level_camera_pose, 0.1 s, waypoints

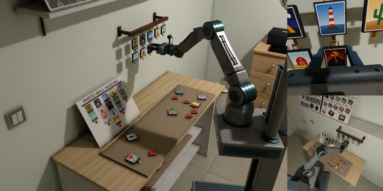R 46 664 1827, -83 3 55, 55 0 83, 57. Base. Camera 1061, -1 50 86, 100 1 0
R511666707417503555555500583057 B500500500

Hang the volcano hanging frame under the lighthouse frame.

R511666707417503555555500583071
